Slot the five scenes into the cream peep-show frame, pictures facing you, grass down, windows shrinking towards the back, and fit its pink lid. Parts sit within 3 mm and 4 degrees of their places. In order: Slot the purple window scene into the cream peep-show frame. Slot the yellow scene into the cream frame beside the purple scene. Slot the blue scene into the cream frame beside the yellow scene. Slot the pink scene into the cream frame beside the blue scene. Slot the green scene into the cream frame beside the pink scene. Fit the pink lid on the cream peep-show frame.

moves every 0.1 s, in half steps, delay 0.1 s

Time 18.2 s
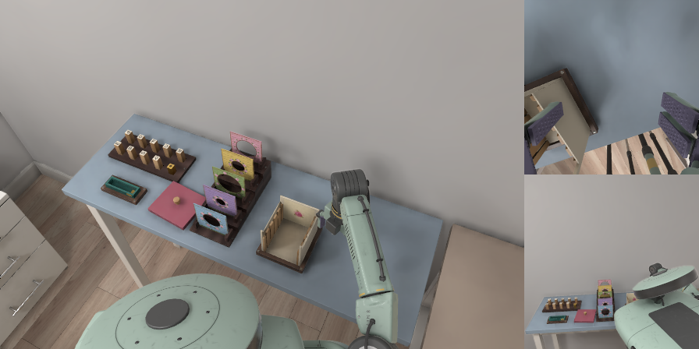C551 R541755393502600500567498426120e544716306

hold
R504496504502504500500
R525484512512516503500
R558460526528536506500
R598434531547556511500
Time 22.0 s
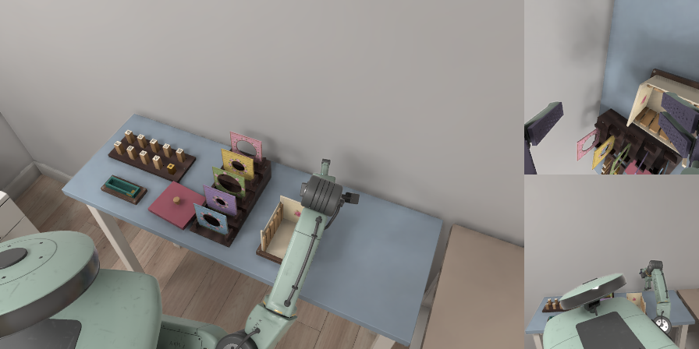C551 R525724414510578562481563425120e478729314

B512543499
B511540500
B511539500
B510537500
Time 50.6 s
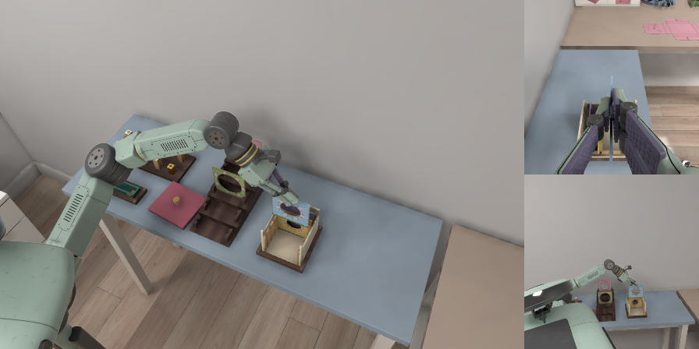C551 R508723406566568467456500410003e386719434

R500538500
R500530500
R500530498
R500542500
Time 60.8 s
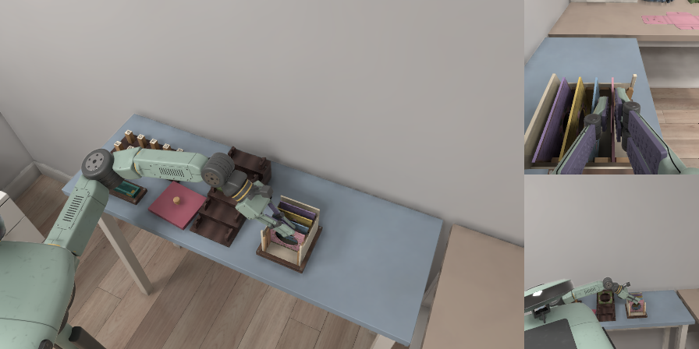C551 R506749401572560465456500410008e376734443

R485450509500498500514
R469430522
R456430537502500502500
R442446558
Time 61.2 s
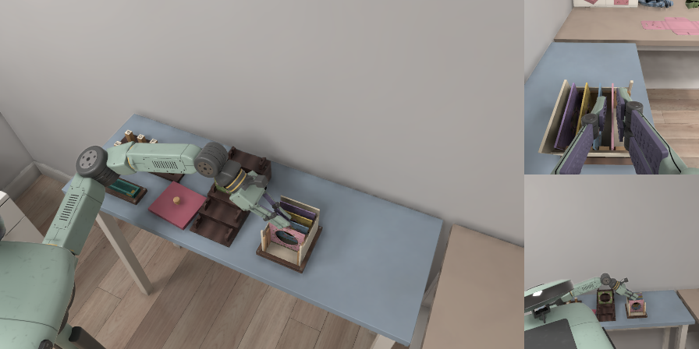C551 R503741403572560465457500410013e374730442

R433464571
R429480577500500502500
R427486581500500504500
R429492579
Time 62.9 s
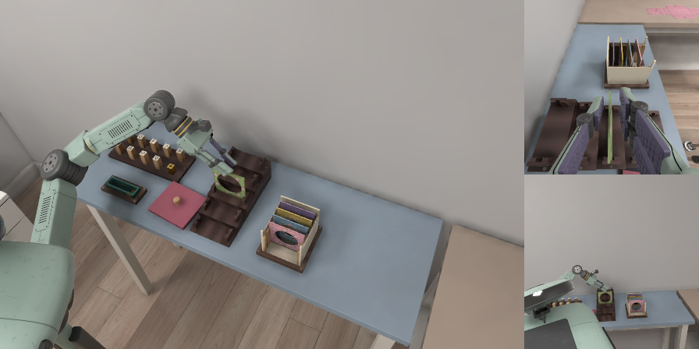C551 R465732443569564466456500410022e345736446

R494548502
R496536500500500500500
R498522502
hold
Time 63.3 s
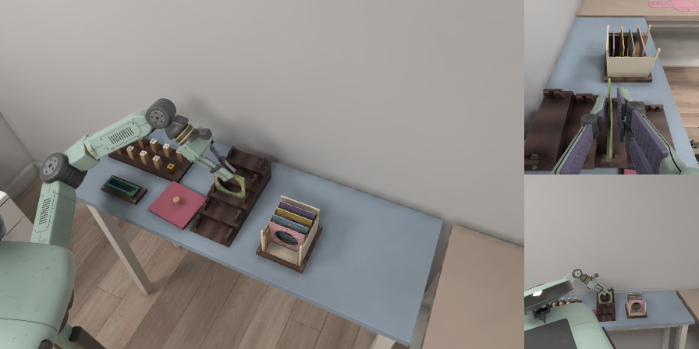C551 R464741443569564466456500410014e342740446

R500500500
R500498498500500500486
hold
hold
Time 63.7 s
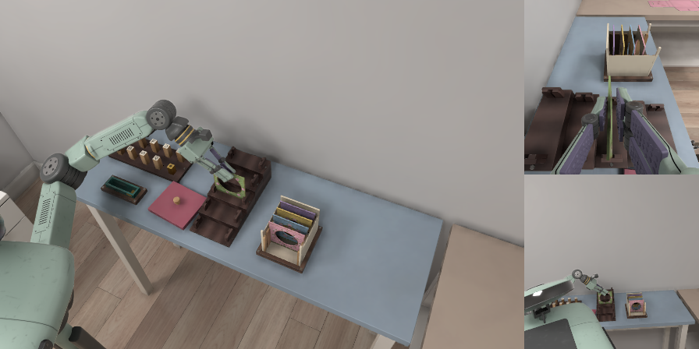C551 R464741443569564466456500410010e342741446

hold
hold
hold
hold
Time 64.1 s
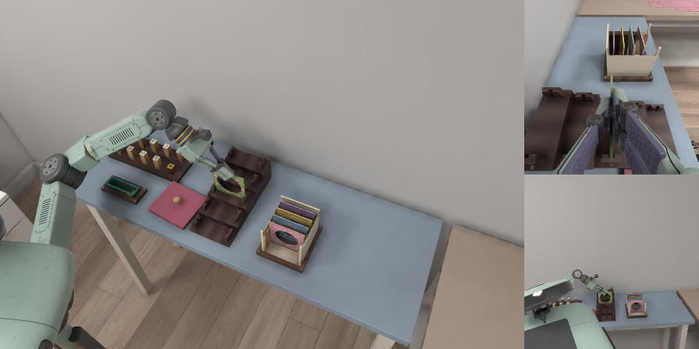C551 R464741443569564466456500410003e342741446

hold
R502480500
R502458498
R511436487
R522426472
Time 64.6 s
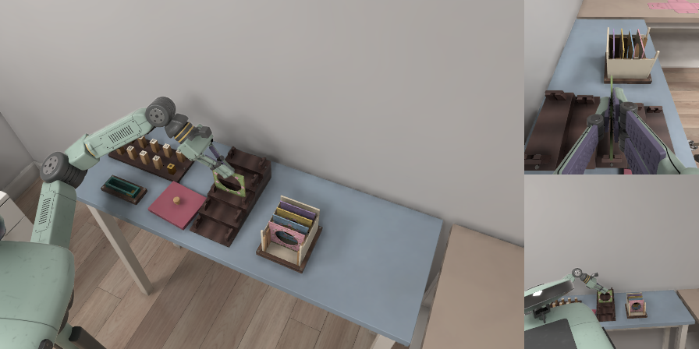C551 R464737443569564466456500410003e343739446

R539432451
R552448434
R563462421
R565474419
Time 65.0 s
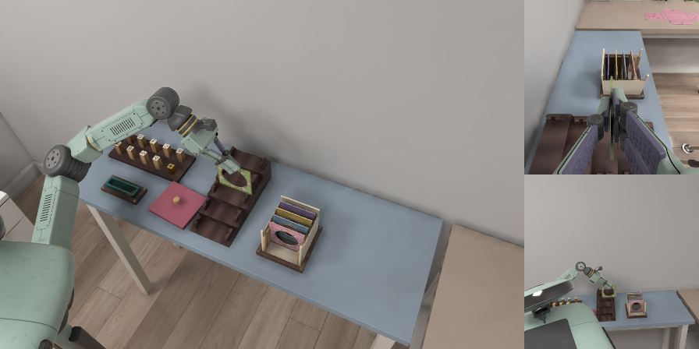C551 R470725436569564466456500410003e351729445

R567482419
R566488417
R566492415
R564496417
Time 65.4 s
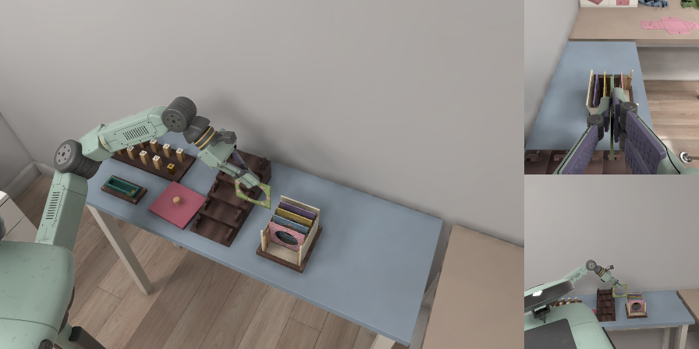C551 R485719417569564466456500410003e363722442

R563500421
R559502426
R548506441
R535508457e539504489
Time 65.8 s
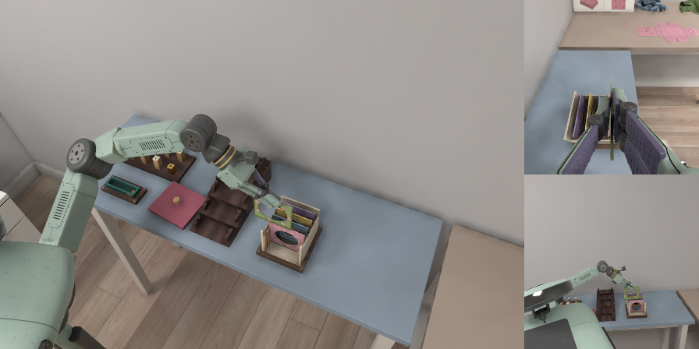C551 R498719401569564466456500410003e375716437

R519506479e524512496
Re510512501
hold
hold
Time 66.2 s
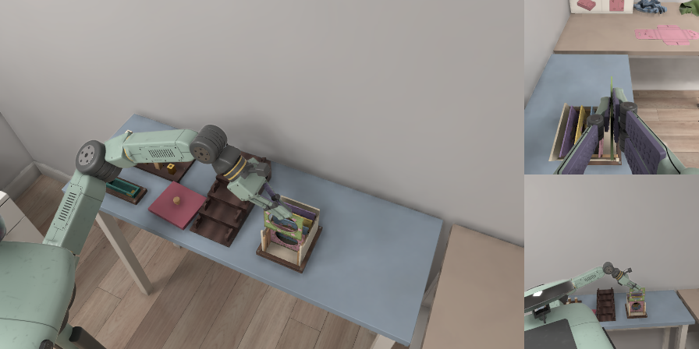C551 R503720395569564466456500410003e380717436

R500522498
R502542498
R502548500
R500538502
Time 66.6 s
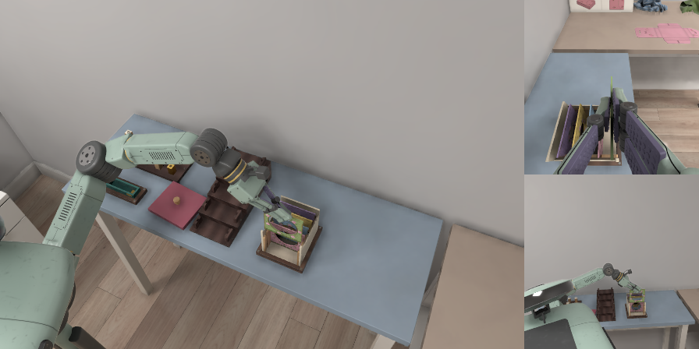C551 R503724395569564467456500410003e380719437

R498530500
R498530500
R500542500
R500556502
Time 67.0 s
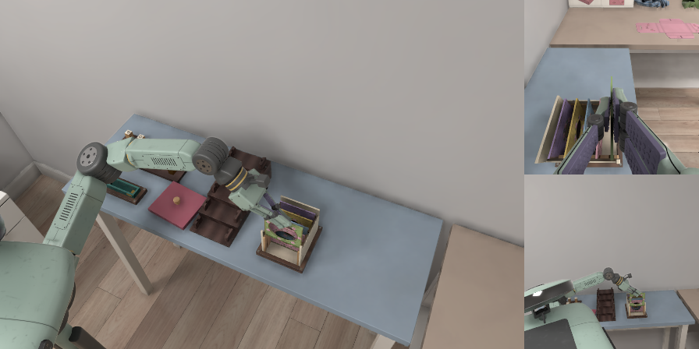C551 R503731395569564466456500410003e378722439

R500564500
R500564500
R500556500
R500544500
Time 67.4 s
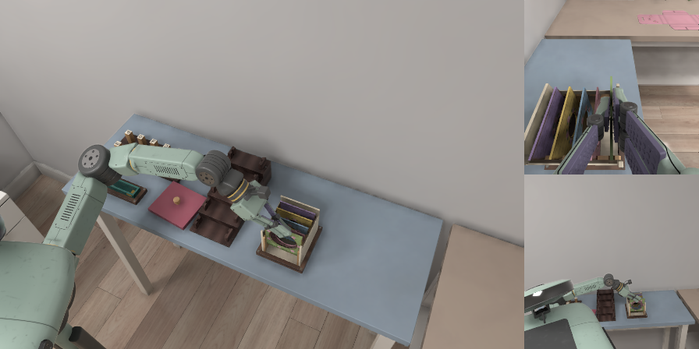C551 R503744395569564466456500410003e377728441

R500522500
hold
hold
hold
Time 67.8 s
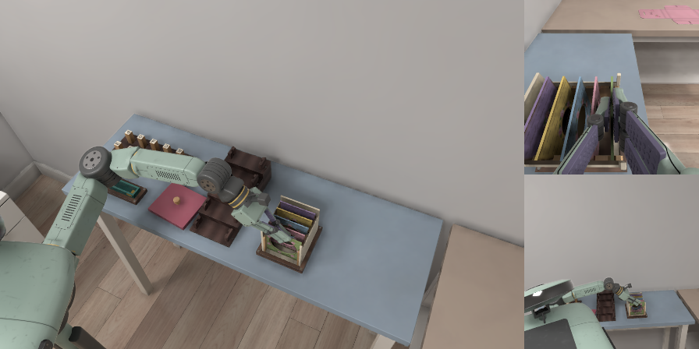C551 R503749395569564466456500410003e376730442

R500502500500500502510
R500502500500500502503
hold
hold
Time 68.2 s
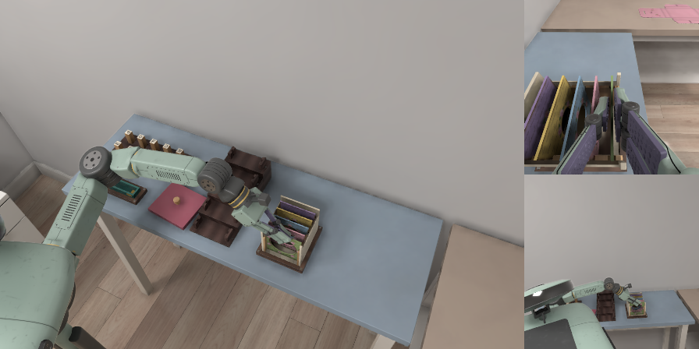C551 R503750395569564466456500410010e376730442

hold
hold
hold
R494476502
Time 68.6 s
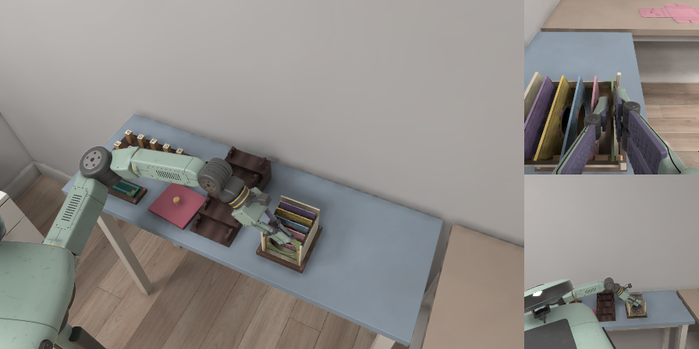C551 R503749395569564466456500410008e376730442

R484452507500496500532
R469446516500486500500
R457460523500476502500
R446476532500466502500e430456499
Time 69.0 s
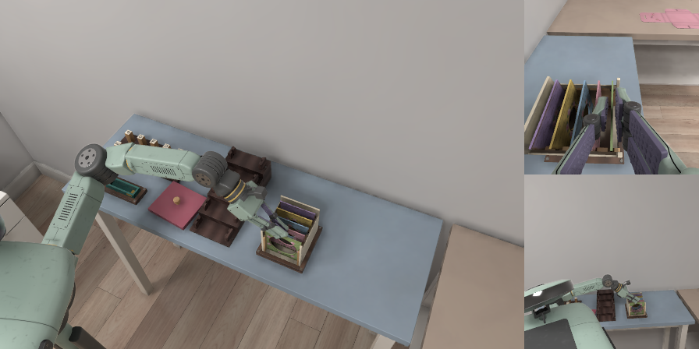C551 R500742396570565469460500408012e373726441

R442490534498462502500e432474501
R438500536498462502500e434486503
R438502536498462502500e440496504
R438504536500462502500e446498502
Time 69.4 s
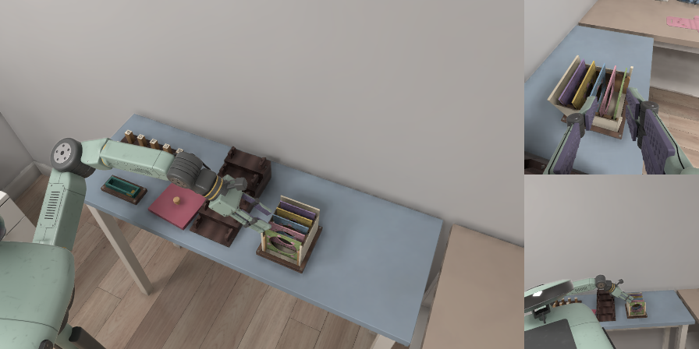C551 R488739403575565487484499401040e359719441

R438506534500462502500e454508503
R438506536498460502500e454498497
R438508534498462504500e460500499
R438512536498462504500e464504499
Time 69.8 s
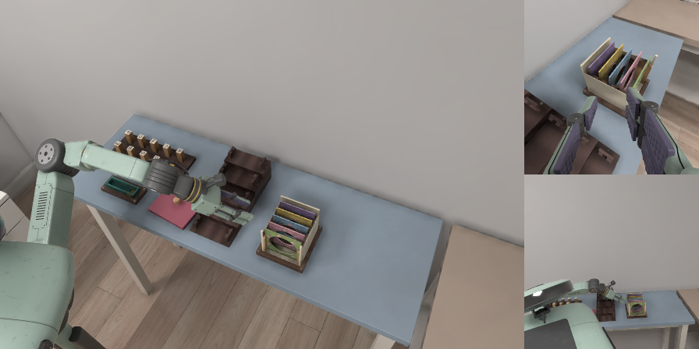C551 R477740409575566505508498400040e348720441

R438512534498462502500e462500497
R438514536500462502500e461486489
R438514534500460504500e470492494
R440516534498460504500e482506499
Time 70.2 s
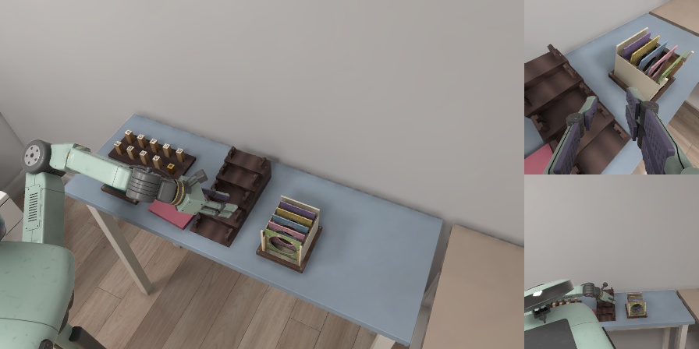C551 R462743418569567527538497408040e340719440

R438518534498460504500e480502497
R440520534500462504500
R438520532500462504500
R440520532498462502500e486508501
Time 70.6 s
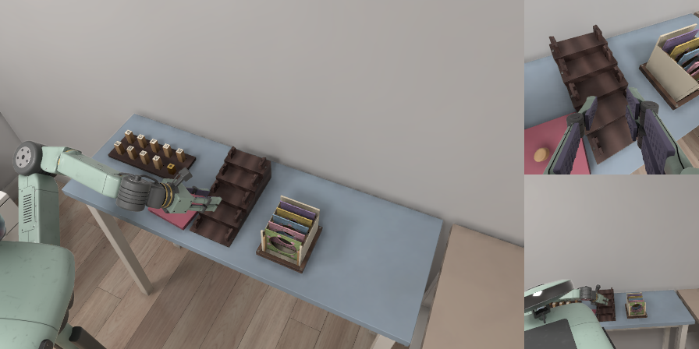C551 R449746425558568544562498422040e335719439

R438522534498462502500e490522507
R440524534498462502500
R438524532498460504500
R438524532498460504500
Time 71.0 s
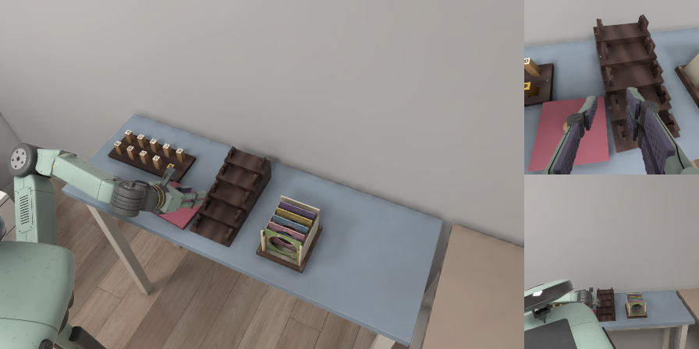C551 R437751432544569557581498441040e331720439

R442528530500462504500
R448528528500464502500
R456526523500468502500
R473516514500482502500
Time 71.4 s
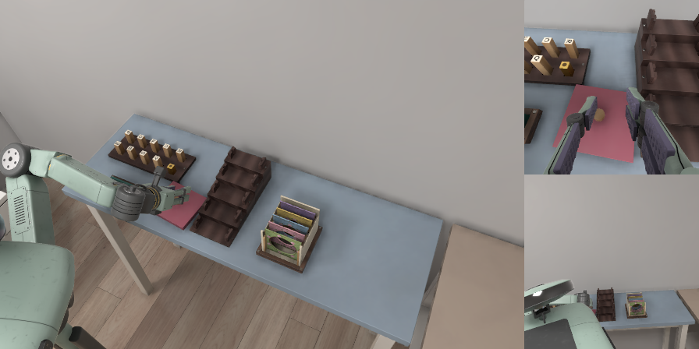C551 R425756438526570566594499465040e328717437

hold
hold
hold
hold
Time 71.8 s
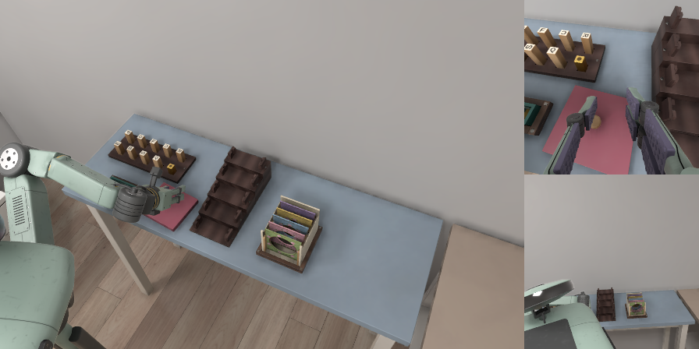C551 R421758440520570568596500472040e327717436

R488500499
R474502496
R464514497
R464526497498500500492
R476536498
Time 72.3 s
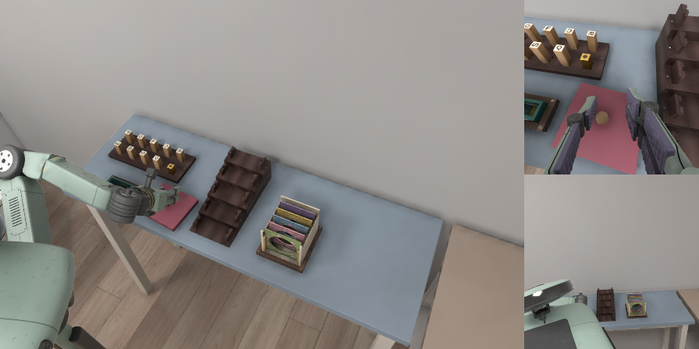C551 R417759439520570568596500472040e322718435

R488540499
R496536498
R500526500
R500514500
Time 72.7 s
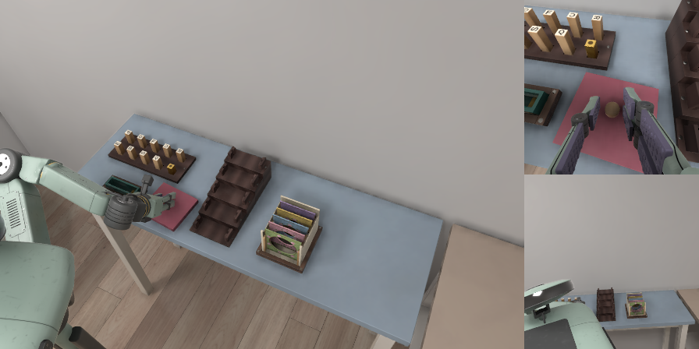C551 R413766439520571568596500472032e319722435

hold
hold
R500500498500500500468
hold
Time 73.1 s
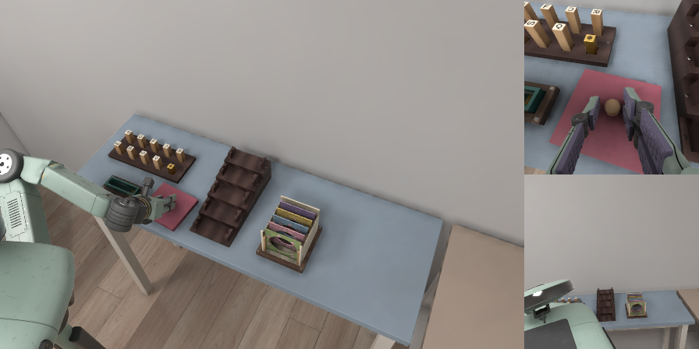C551 R413768439520571568596500472032e319722436

R500500500
hold
hold
hold
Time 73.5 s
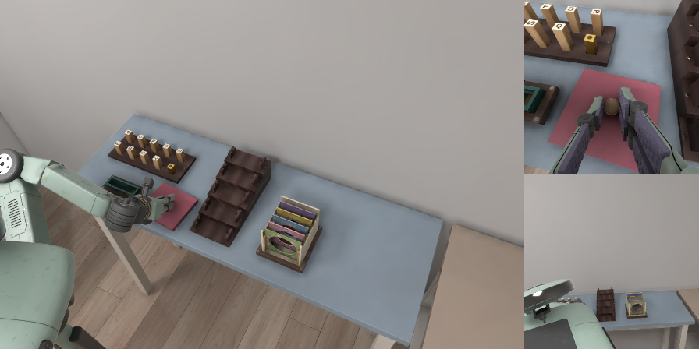C551 R413768439520571568596500472020e319722436

hold
hold
R502478500500504500500
R504454500500510500500
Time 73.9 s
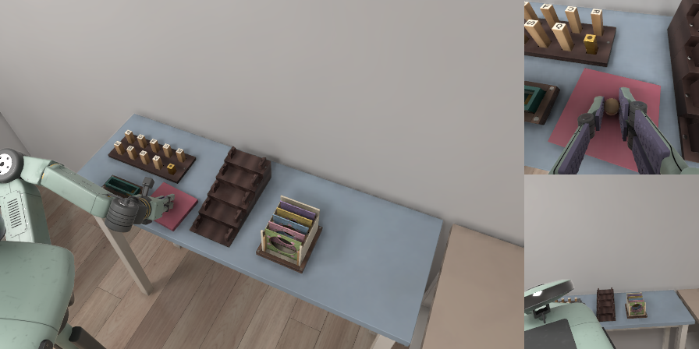C551 R413768439520571568596500472020e319722436

R510426497500520500500
R522416496500530500500e479506493
R543412491500538500500e498506502
R561422486502538500500e523500510
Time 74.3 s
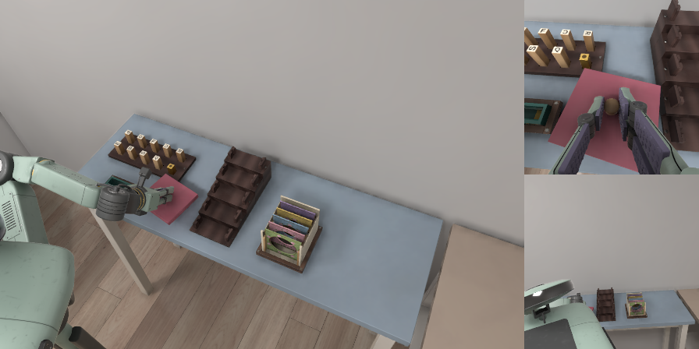C551 R416755438528571564592500460020e315722434

R581436478502540500500
R588450474500538498500
R594462469500540498500
R596470469500540498500
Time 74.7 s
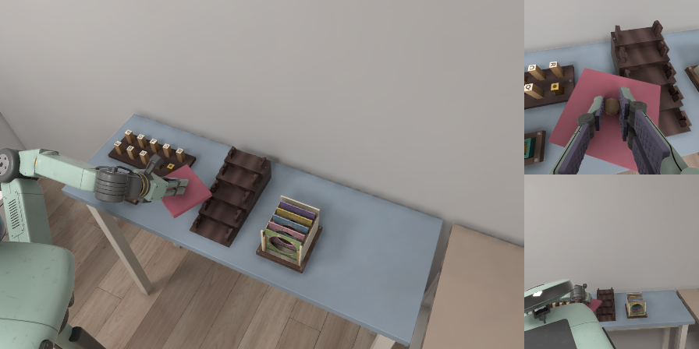C551 R430742434544571554577500437020e323721437

R598478469500538500500
R598482467500538500500
R600486465502540498500
R598490465500540498500e573520517
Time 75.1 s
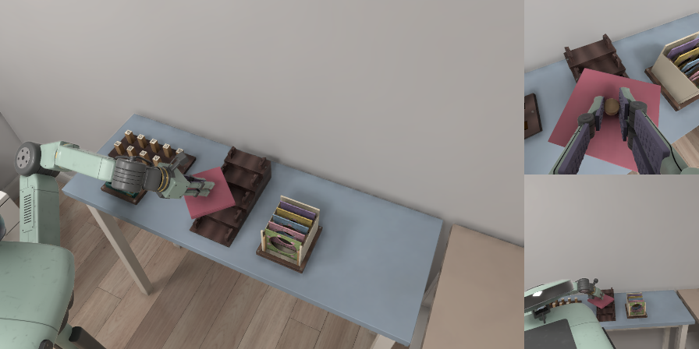C551 R451736428557572540557500418020e338720440

R600494465500540498500e579522515
R600496465500538498500e581520508
R598498465500538498500e581522504
R600500463500540500500
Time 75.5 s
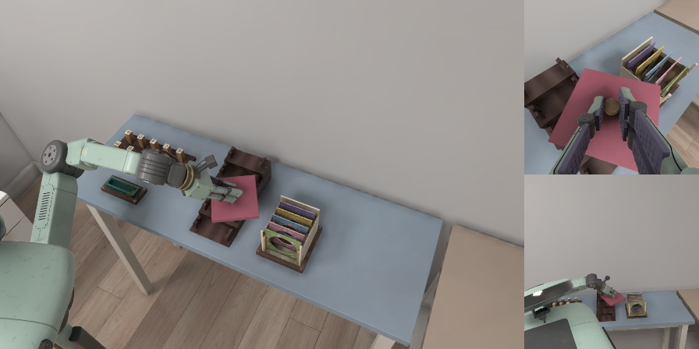C551 R471734421566571523532500405020e354723443

R596504465500538500500
R598506463500538498500
R598508463500538498500
R592510466500536498500
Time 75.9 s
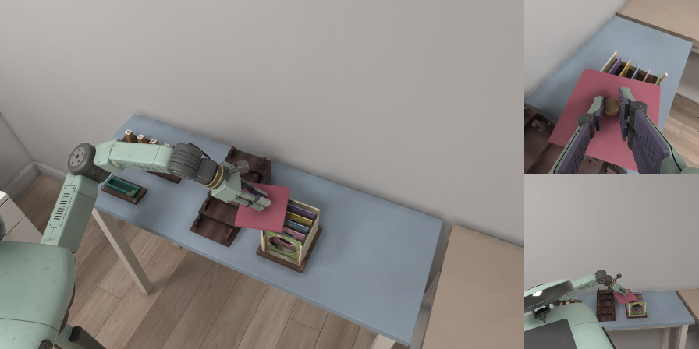C551 R491734413570572503505500400020e371727442

R572512473500530498500
R549514481500520498500
R525510490500510500500
hold
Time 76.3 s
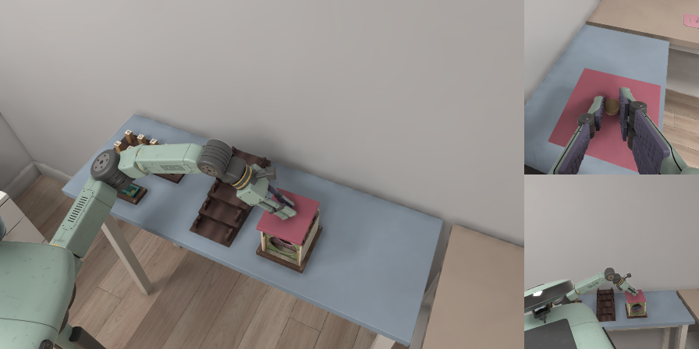C551 R506736408569571488483500401020e385731439

hold
hold
R498502500
R498506500
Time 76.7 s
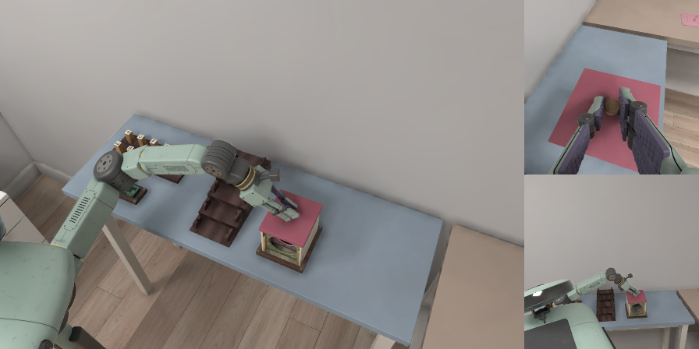C551 R508737407569571487482500402020e387732438

R498510500
R498512500
R500514500
R500516500
